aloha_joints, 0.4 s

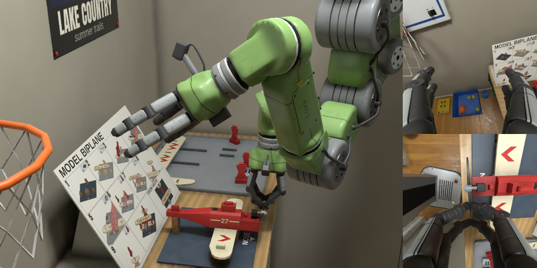R joints -64 -18 51 77 51 -140 104, 260 135 91, 5 0 -100, 97 22 5, 0, tips 18 -5 146, 18 7 146, -18 5 145, -18 -4 145. L joints 78 -10 61 101 106 -142 101, 339 545 410, 78 21 -58, 8 -97 -24, 126, tips 18 74 147, 18 -74 147, -18 -74 147, -18 74 147. Torso joints 784. Base. Camera -54 1204 715, 38 -85 -37, -91 -40 -2
[1.367, -0.183, 1.068, 1.761, 1.846, -2.474, 1.771, 1.00, 0.018, 0.074, 0.147, 0.018, -0.074, 0.147, -0.018, -0.074, 0.147, -0.018, 0.074, 0.147, -1.109, -0.309, 0.896, 1.341, 0.891, -2.446, 1.811, 0.00, 0.018, -0.005, 0.146, 0.018, 0.007, 0.146, -0.018, 0.005, 0.145, -0.018, -0.004, 0.145, 0.784, 0.000, 0.000, 0.000]

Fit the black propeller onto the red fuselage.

[1.367, -0.183, 1.068, 1.761, 1.846, -2.474, 1.771, 1.00, 0.018, 0.074, 0.147, 0.018, -0.074, 0.147, -0.018, -0.074, 0.147, -0.018, 0.074, 0.147, -1.098, -0.312, 0.872, 1.351, 0.874, -2.401, 1.799, 0.00, 0.019, 0.025, 0.126, 0.018, -0.036, 0.111, -0.018, -0.035, 0.113, -0.018, 0.037, 0.111, 0.784, 0.000, 0.000, 0.000]
